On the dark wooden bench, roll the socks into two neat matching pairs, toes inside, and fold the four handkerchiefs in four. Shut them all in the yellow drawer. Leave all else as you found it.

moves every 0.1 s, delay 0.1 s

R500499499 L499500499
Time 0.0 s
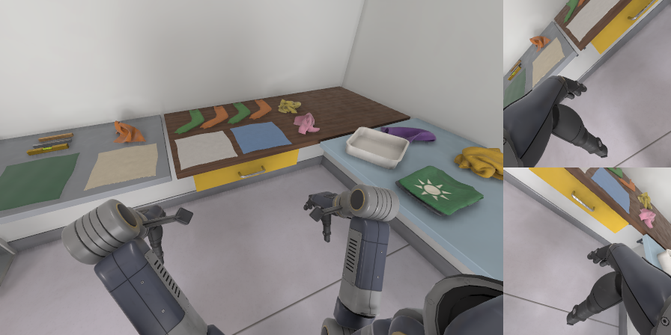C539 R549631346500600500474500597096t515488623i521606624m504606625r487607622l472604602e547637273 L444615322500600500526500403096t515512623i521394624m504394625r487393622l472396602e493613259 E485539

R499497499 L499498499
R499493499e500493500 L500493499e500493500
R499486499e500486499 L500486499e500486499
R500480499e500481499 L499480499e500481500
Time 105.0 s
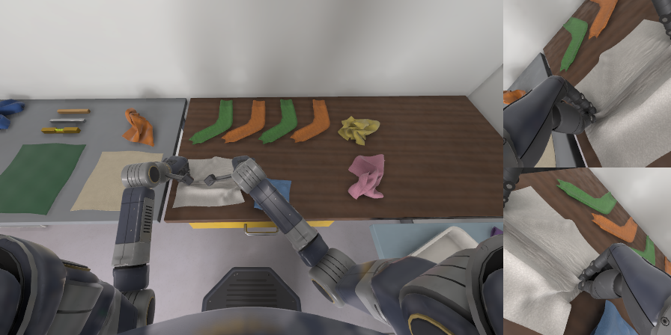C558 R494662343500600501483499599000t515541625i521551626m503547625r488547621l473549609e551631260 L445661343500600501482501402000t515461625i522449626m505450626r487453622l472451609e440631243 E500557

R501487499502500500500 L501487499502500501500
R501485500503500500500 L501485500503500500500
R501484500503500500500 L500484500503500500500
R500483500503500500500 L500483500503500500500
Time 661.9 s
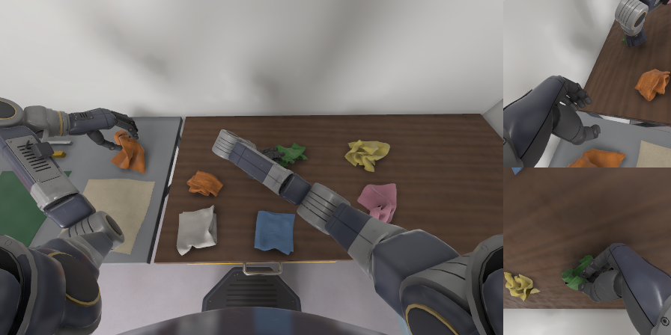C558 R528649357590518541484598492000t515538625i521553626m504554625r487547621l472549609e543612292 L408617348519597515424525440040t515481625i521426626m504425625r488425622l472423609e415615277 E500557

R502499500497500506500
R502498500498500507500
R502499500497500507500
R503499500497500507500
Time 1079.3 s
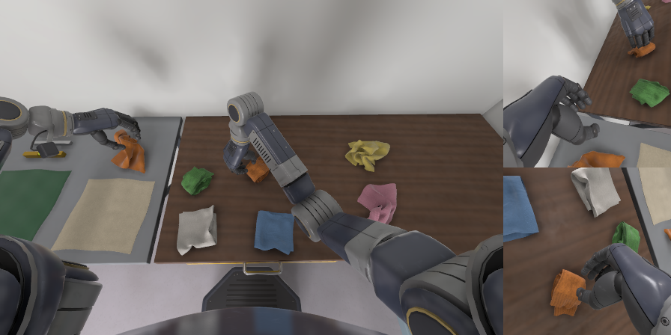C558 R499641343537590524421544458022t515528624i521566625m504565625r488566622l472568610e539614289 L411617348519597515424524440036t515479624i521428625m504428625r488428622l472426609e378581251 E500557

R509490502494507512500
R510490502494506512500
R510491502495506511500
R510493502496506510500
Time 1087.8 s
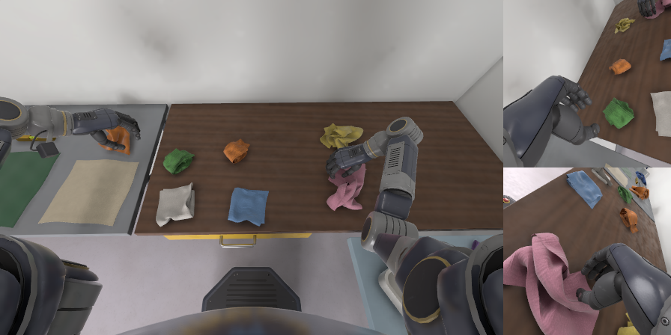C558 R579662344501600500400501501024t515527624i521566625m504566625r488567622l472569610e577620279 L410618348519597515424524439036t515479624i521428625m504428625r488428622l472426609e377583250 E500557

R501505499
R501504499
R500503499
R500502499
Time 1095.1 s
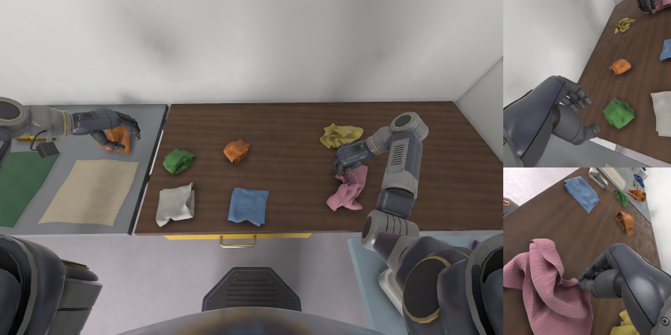C558 R579655344500600500400500500000t514542625i521549625m501550626r487547622l473549609e578619280 L410618348519597515424524439036t515479624i521428625m504428625r488428622l472426609e377583250 E500557

R501485499
R500484499
R500482499500503501500
R500480499500506502500e505498500
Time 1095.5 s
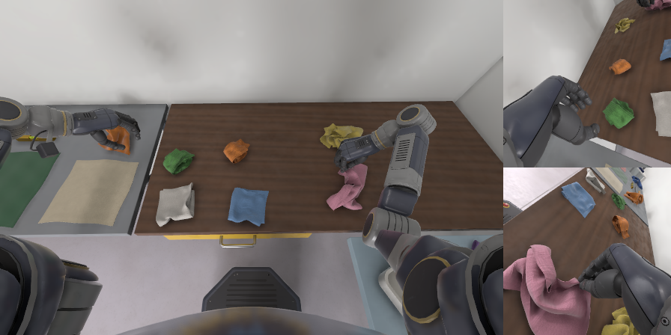C558 R579647344499600500400499502000t514542625i521549625m501550626r487547622l473549609e578618281 L410618348519597515424524439036t515479624i521428625m504428625r488428622l472426609e377583250 E500557

R501478498500507503500e510497496
R501476498500508503500e512497495
R501474498500509503500e512497495
R501473498501509503500e511497496
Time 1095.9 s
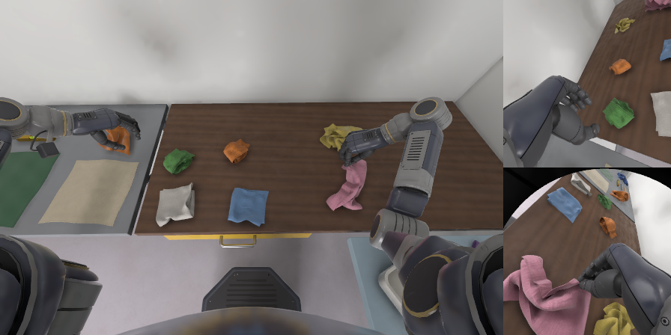C558 R579637343496600501401496514000t514543625i521550625m502550626r487547622l473549609e583617279 L410618348519597515424524439036t515479624i521428625m504428625r488428622l472426609e378583250 E500557

R501472497501510503500e510497496
R501471497500510503500e510496498
R501471498500509503500e510495499
R501471498501509503500e509495500
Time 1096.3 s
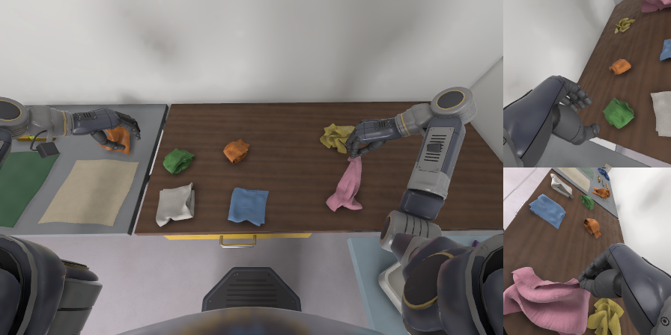C558 R579624343492600502404492528000t514544625i521550626m502550626r487547622l473549609e588615278 L410618348519597515424524439036t515479624i521428625m504428625r488428622l472426609e377583251 E500557

R500472497501509503500e507495500
R500473497501508503500e509494499
R500474498502508503500e511494498
R500475498502508503500e512494497
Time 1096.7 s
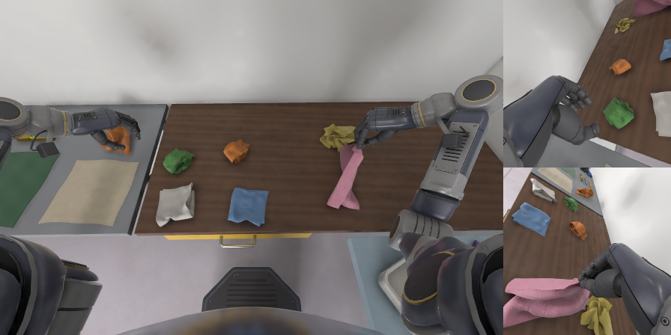C558 R579613342488599506409487540000t513548623i521550626m501550626r487547622l473549609e591613277 L410618348519597515424524439036t515479624i521428625m504428625r488428622l472426609e377583251 E500557

R498476498502507503500t507535478e512493497
R497477498502506503500t507533479m504485492e512493496
R497477498502506503500e512492496
R497478498501506503500e512492496
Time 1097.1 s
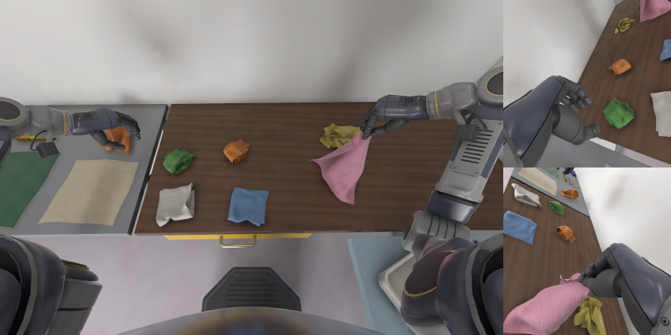C558 R578602342485598510415482549000t514550623i521550625m503552627r487547622l473549609e597610275 L410618348519597515424524439036t515479624i521428625m504428625r488428622l472426609e377583251 E500557

R497480498501506503500e512492496
R497481498502506503500e512492495
R497481498502505503500e512492494
R497482498501505502500e513491494
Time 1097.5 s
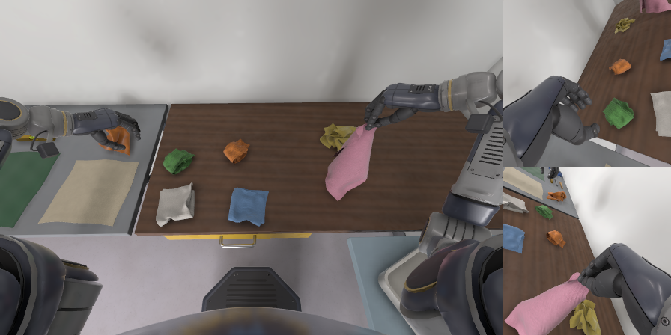C558 R576593342482597513420477555000t514550623i522550625m503552627r487547622l473549609e602606273 L410618348519597515424524439036t515479624i521428625m504428625r488428622l472426609e377583251 E500557

R497484498501505502500e512491495
R496485498501504502500e507494497
R497486498502504502500e503496500
R497487498502504502500
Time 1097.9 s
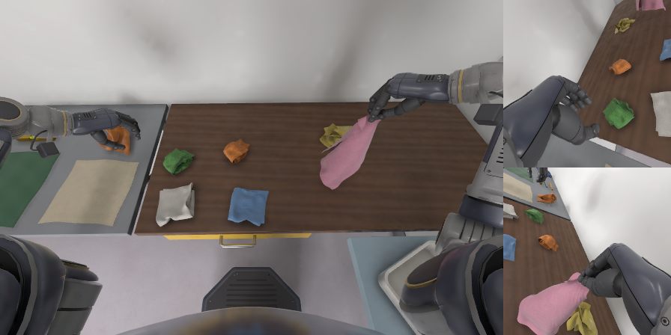C558 R574587342480597516425474560000t514550623i522550625m503552627r487547622l473549609e606603272 L410618348519597515424524439036t515479624i521428625m504428625r488428622l472426609e377583251 E500557

R497488498501503502500
R497489498501503501500
R498490499501503501500
R498490499501503501500
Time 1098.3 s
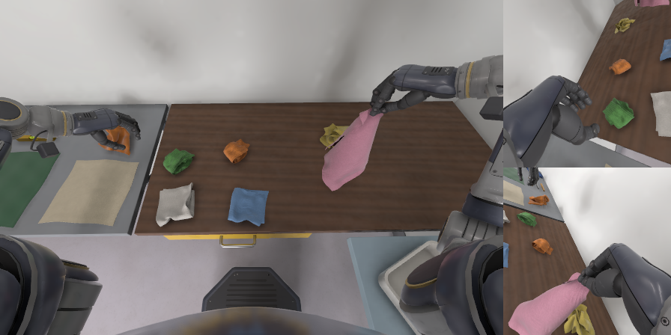C558 R573582341479596519428472564000t514550623i522550625m503552627r487547622l473549609e606602273 L410618348519597515424524439036t515479624i521428625m504428625r488428622l472426609e377583251 E500557

R497490498501502501500
R498491498501502501500
R499494499
R500498499
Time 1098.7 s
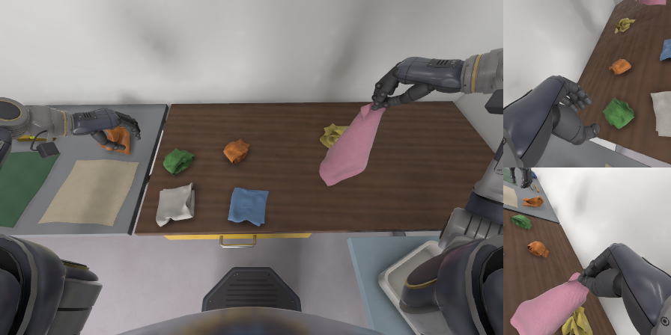C558 R572579341478595521430470565000t514550623i522550625m503552627r487547622l473549609e607601274 L410618348519597515424524439036t515479624i521428625m504428625r488428622l472426609e377583251 E500557

hold
hold
hold
hold
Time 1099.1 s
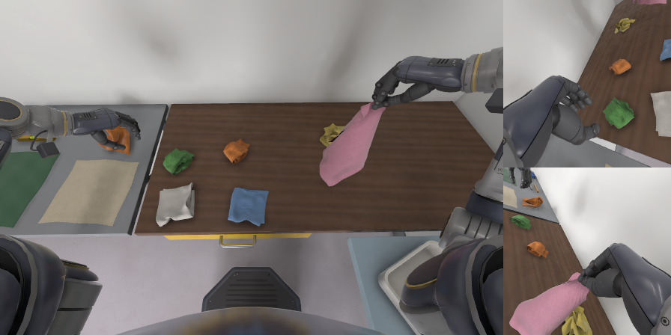C558 R572579341478595521430470565000t514550623i522550625m503552627r487547622l473549609e607601274 L410618348519597515424524439036t515479624i521428625m504428625r488428622l472426609e377583251 E500557

hold
hold
hold
hold
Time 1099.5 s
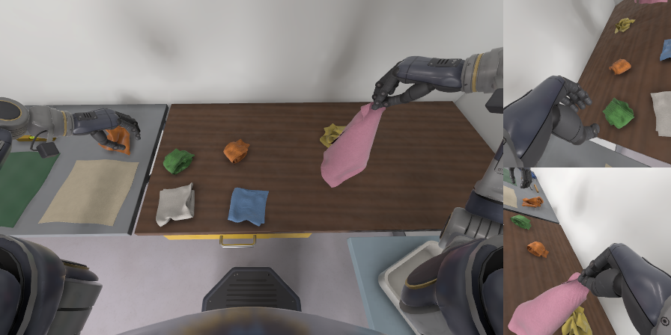C558 R572579341478595521430470565000t514550623i522550625m503552627r487547622l473549609e607601274 L410618348519597515424524439036t515479624i521428625m504428625r488428622l472426609e377583251 E500557

hold
hold
hold
hold
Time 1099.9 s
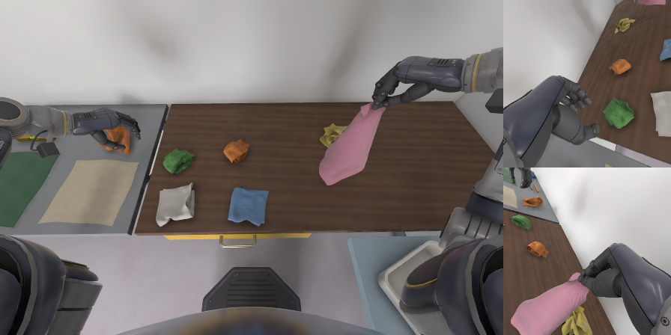C558 R572579341478595521430470565000t514550623i522550625m503552627r487547622l473549609e607601274 L410618348519597515424524439036t515479624i521428625m504428625r488428622l472426609e377583251 E500557

hold
hold
hold
hold
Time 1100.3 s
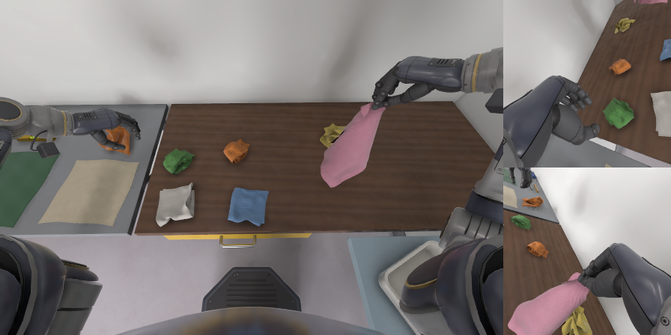C558 R572579341478595521430470565000t514550623i522550625m503552627r487547622l473549609e607601274 L410618348519597515424524439036t515479624i521428625m504428625r488428622l472426609e377583251 E500557

hold
hold
L505499500500501500500t500505500i500495500m500495500r500495500l500495500
L511499501501502499500
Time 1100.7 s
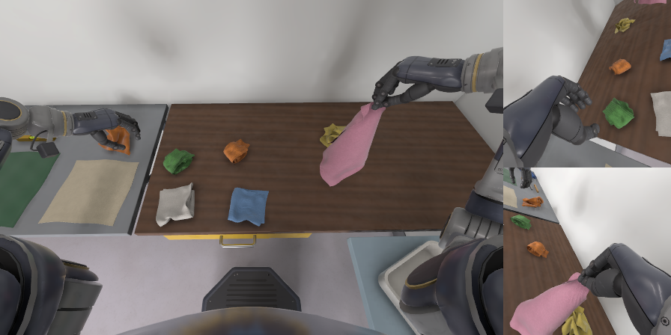C558 R572579341478595521430470565000t514550623i522550625m503552627r487547622l473549609e607601274 L410618348519597515424524439038t515480624i521427625m504426625r488426622l472424609e377583251 E500557

L514499501501502499500m500497500
L514500501501502499500
L515500502500502499500
L516499502500503498500
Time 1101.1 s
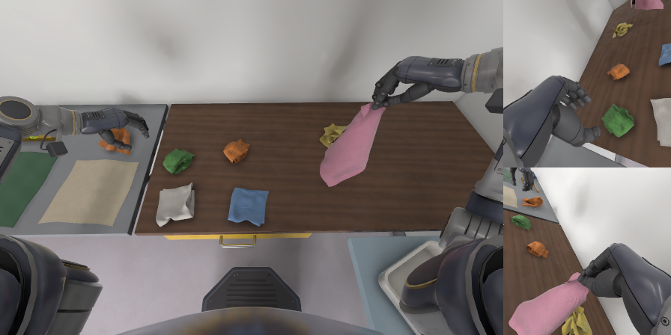C558 R572579341478595521430470565000t514550623i522550625m503552627r487547622l473549609e607601274 L417618349521597515423526442045t515483624i521423625m504423625r488423622l472421609e378584253 E500557

L518499502501503498500e501500508
L520499503501503498500
L522499503501504498500
L524499503501504498500
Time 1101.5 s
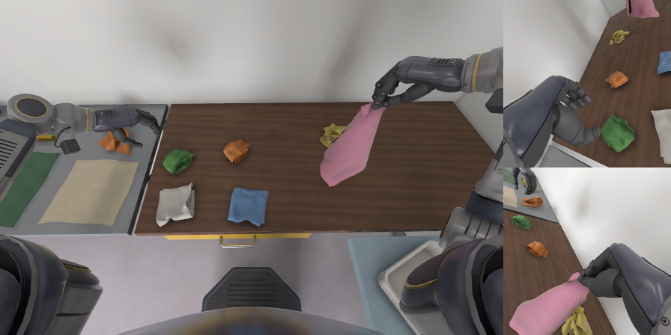C558 R572579341478595521430470565000t514550623i522550625m503552627r487547622l473549609e607601274 L425618351525596515420529447045t515483624i521423625m504423625r488423622l472421609e379585257 E500557

L526499504501504498500
L528500504501504498500e504503513
L530500504502505497500e505503514
L531499505502505497500
